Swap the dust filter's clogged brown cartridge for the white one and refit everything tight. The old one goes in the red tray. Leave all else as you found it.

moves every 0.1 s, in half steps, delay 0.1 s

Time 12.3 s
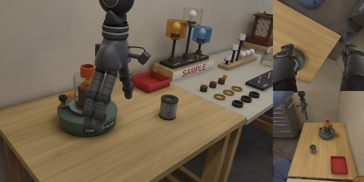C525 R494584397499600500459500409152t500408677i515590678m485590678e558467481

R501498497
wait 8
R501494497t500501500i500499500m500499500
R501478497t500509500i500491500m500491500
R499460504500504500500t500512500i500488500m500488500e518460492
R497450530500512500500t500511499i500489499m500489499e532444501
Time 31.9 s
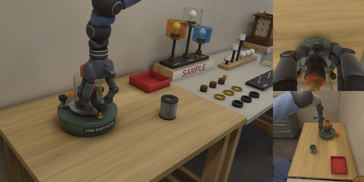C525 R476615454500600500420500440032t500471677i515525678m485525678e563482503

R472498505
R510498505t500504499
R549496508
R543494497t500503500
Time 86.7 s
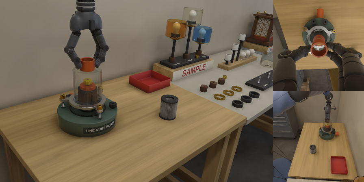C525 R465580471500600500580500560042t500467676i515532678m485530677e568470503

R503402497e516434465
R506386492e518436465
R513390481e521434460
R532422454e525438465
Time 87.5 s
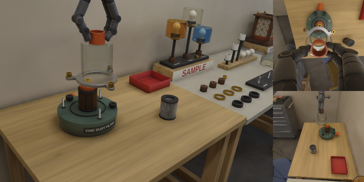C525 R479553451500600500580500560042t500467676i515533678m485530677e580447495

R569516399e499504503
R563542407e487520504
R557564415e477532505
R550584426
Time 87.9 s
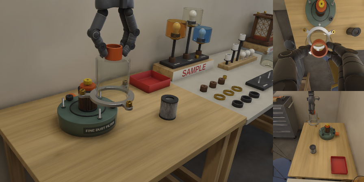C525 R493562430500600500580500560042t500467676i515533678m485530677e578449496

R542594439
R530608457
R520614471
R513606481e461564502
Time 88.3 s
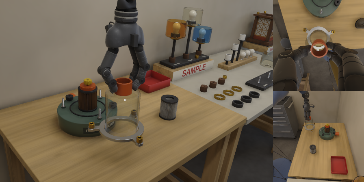C525 R500586421500600500580500560042t500467676i515533678m485530677e569462497

R510588484e466556500
R507560489501500502500e473558508
R505536494
R502518499
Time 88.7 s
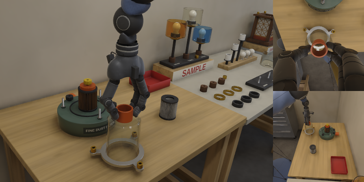C525 R501602419500600500580500560042t500467676i515533678m485530677e564473498

R502508499
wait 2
R501498496
hold
R501498497
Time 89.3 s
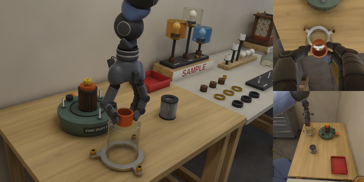C525 R501603419500600500580500560042t500467676i515533678m485530677e563474498

hold
hold
R501494497
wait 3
R501498497t500515496i500487497m500490498
Rt500503500i500498500m500498500
Rt500499500i500501500m500501500
Rt500498500i500502500m500502500
Rt500497500i500503500m500503500
Rt500494500i500506500m500507500
Rt500493500i500506500m500508500
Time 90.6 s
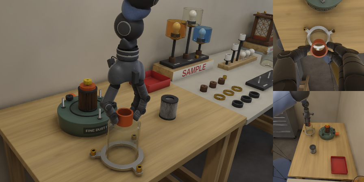C525 R501603419500600500580500560048t500464677i515536679m485534678e563474498

Rt500495500m500506500
Ri500502500
hold
hold
hold
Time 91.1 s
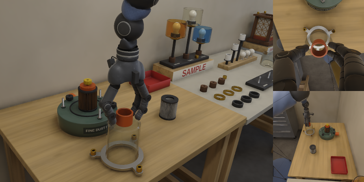C525 R501603419500600500580500560060t500458677i515541679m485540678e563474498

R501470497
R499442498t500504500i500495499m500496500
R494442506500502500500t500512500i500487499m500488500
R487462519500506500500t500512500m500488500
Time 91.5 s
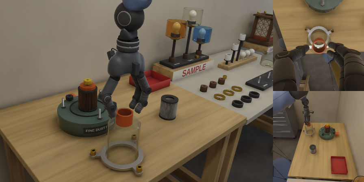C525 R501595420500600500581500559052t500462677i515536678m485536678e566469499

R464472547500516500500t500503500i500498500m500498500
R444478576500526500500t500510497i500492498m500492498e512502519
R431484595500532500500t500503500i500498500m500498500e509508520
R427488602502536499500t500512497i500491498m500491498e503516518
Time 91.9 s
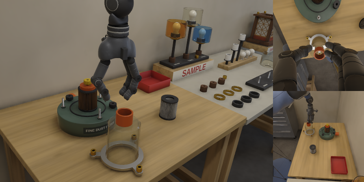C525 R490590435500600499590500544032t500473675i515527677m485527677e569469503

R427492602502536499500t500498501i500500501m500500501e498520513
R427494601503536501500t500505499i500496499m500496499
R427492601503536501500t500495502i500502501m500502501
R430494597503534501500i500502501
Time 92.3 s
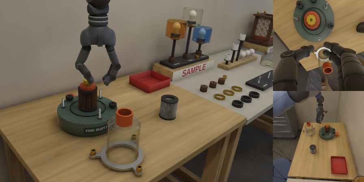C525 R473589458501600499598499518026t500476675i515524677m485525677e568473505

R446496576503526501500
R463496549503516501500
R483496520503508503500
R497496503
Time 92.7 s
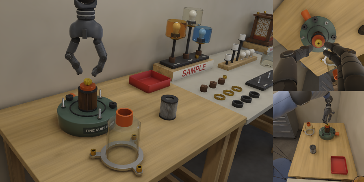C525 R464588471500600500600500504032t500472677i515527678m485526678e566476505

hold
R501498496500500500500
hold
hold
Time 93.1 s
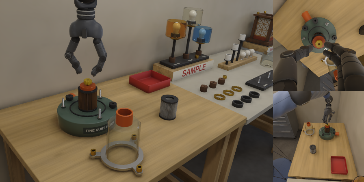C525 R464588471500600500600500504032t500472677i515527678m485526678e566476505

hold
hold
R501520497
R501542497
R501548497
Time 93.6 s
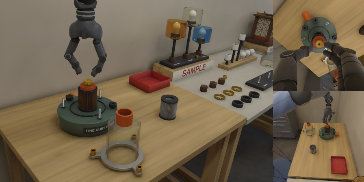C525 R465592471500600500600500504032t500472677i515527678m485526678e565479505

R501534497t500504500i500496500m500497500e491520499
R503518497t500505500i500490500m500490500
Rt500505500i500495500
Rt500505500i500501500m500496500
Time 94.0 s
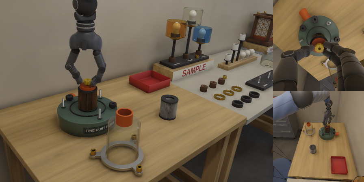C525 R464599471500600500600500504024t500476677i515523678m485521678e565481506

Rt500501500i500498499
Rt500514495i500487496m500491497
Rt500524489i500478492m500481492
Rt500525488i500477492m500480492
R501496497500496500500t500525488i500477491m500481492
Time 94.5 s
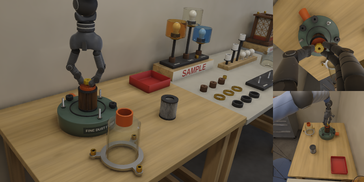C525 R464599471500600500600500504018t500479676i515521678m485517677e565481506

R501496497500478500500t500527487i500476491m500480492
R501496497501460502500t500530485i500474489m500478490
R501496497501452502500t500525488i500477491m500482492
R499496498500450500500t500527487i500475490m500481492
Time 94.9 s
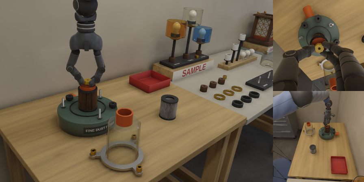C525 R465599470500600500596500529015t500480675i515521678m485514676e565479504

R499494498500450500500t500530485i500472488m500480491
R499494498501448502500t500533482i500469486m500479490
R498496501499448503500
R498494501498452501500t500532483
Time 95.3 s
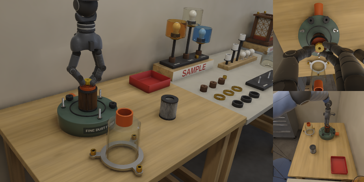C525 R465599470500600500579500562015t500480675i515521678m485514676e565476502

R498494501500470500500t500531484
hold
hold
R501498497500500500500
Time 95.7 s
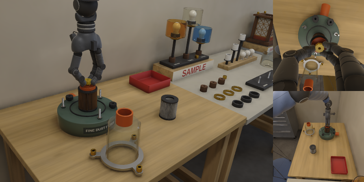C525 R465599470501600501570499572015t500480675i515521678m485514676e565474501

hold
hold
hold
R501496497
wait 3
Rt500530485i500471487m500481491
Rt500515494i500485495m500491496
Rt500499500i500499500m500500501
Rt500498500i500501500m500501500
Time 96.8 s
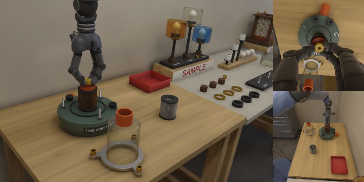C525 R465599470501600501570499571017t500479676i515522678m485515677e565474501

Rt500498500i500502500m500502500
Rt500498500i500503500m500503500
Rm500503500
R501498497
Rt500501499m500501499
R510498499m500501499
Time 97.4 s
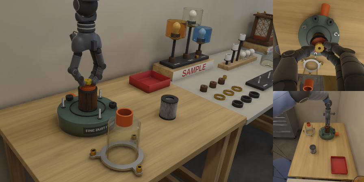C525 R465599470501600500570499571024t500476676i515525678m485519677e565474501

R525496499501498502500
R535496499t500501500m500500501
R539496503m500500501
R510496493t500504499m500499500
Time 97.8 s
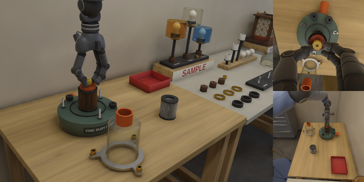C525 R470599470499600501569500572027t500473676i515525678m485519677e569472506

R463498476t500505499
R441498485t500504499
R448498514t500500501m500503500
R455498531t500499500i500493498
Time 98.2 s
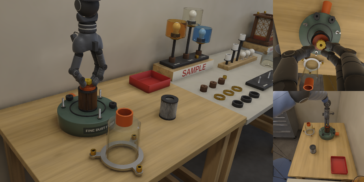C525 R464598468501600501569499572026t500478675i515532680m485522677e563475499

R448498533t500498500i500493498m500496499
R482500529i500497499m500487497e494532514
R542498535501500502500i500499500m500485496
R564494522i500501500m500488496
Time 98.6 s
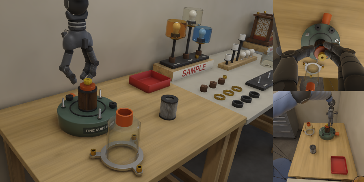C525 R459599476501600500569499572026t500476675i515524678m485525678e564478503

R540492481m500496499
R523496453m500502501
R529500451t500506499m500504502
R538498473t500508498
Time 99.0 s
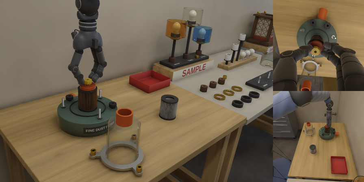C525 R466598472499600501570500572030t500470677i515525678m485520676e567476506

R539496492t500508499m500502501
R508498493t500507498
R461498477t500506498m500501500
R438500484
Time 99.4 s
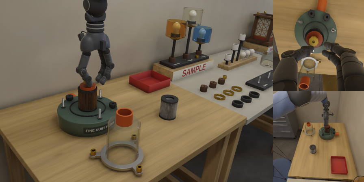C525 R471598469499600500569500572024t500477676i515525678m485522677e566477505

R445498513t500500501m500501500
R455498531t500497501i500493499
R450496528
R482500529t500497500i500498500m500488497
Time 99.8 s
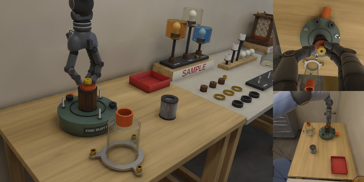C525 R459598473501600500570499572030t500477676i515526678m485534679e561480499

R541498535m500486497
R563494520m500490497
R540492481m500499500
R519498454t500500501m500503501
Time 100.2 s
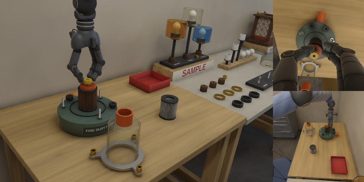C525 R465598478499600501570500572028t500472677i515525678m485520676e567477507

R526502450t500504500
R537498472t500507499
R541498491t500506498e516494516
R508498491t500505498
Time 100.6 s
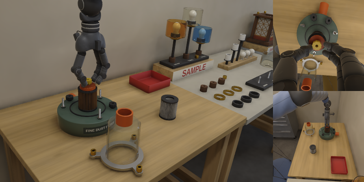C525 R470598470499600501570500572030t500472677i515525678m485524677e570476509

R461498477t500505498
R438500484
R448500514t500500501
R455498531t500498501
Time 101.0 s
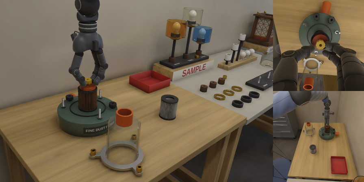C525 R464598469500600501570499572029t500477675i515531679m485525678e563478501

R452496528i500495499
R484500528t500498500i500499500m500489498
R542498535m500487498
R563494520
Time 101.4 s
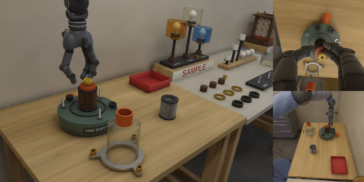C525 R459599476501600500570499572028t500474676i515525678m485526678e564479503

R538492482m500499500
R519498454m500502500
R528500449
R537498472t500506499m500502500
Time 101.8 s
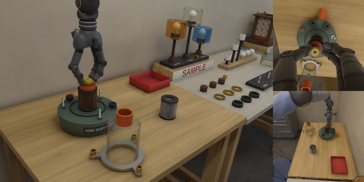C525 R466598472499600501570500572032t500469677i515525678m485523678e567477506

R539498492t500506499
R508498491t500505499
R461498475t500505499
R438500484t500504499
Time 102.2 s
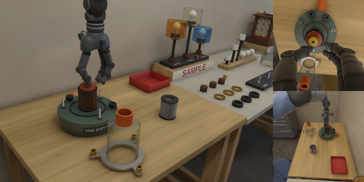C525 R470598469499600500569500572027t500475676i515525678m485525678e566477505

R448500514t500501500
R457498530t500498500i500493498
R454496527i500495499
R484500528i500499500m500489499e494506494
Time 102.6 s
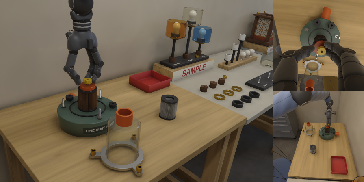C525 R459598473500600500570499572032t500475676i515526678m485535679e561480499

R543498537m500487498
R563494520m500491498
R540494481m500499500
R519498454m500502500
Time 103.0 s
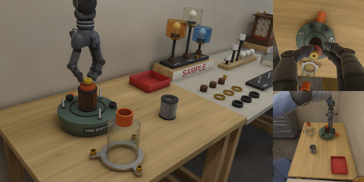C525 R465598478499600501570500572030t500471677i515525678m485522677e567477506

R529500451
R537498472t500506499
R539496492t500506499
R510498491t500505499
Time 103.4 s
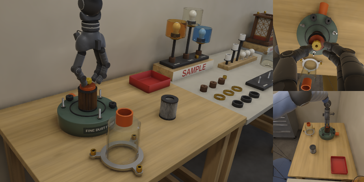C525 R470598470499600501569500572031t500471677i515525678m485525678e570476509

R461500477t500505499
R438500484
R447498512t500500501
R457496530t500498500i500493498
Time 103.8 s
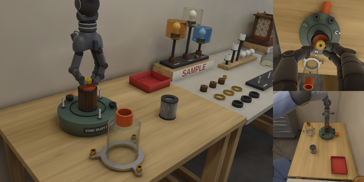C525 R463598469500600501570499572030t500476676i515531680m485526678e563478501

R453496530t500498500
R484500528t500498500m500488498
R542498535i500500501m500487497
R563494520i500501500m500491498
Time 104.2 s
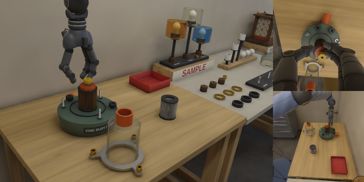C525 R459598476501600500569499572029t500474676i515524678m485527678e564479503

R540492481m500499500
R519498454m500502501
R526502450t500505499m500503501e496500495
R526498471t500506498e503498501
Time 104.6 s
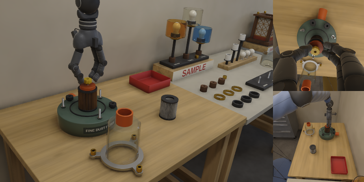C525 R466598472499600501570500572032t500469677i515525678m485523678e567477506

Rt500506498e500502500
R504498499t500505499
hold
Rt500505499
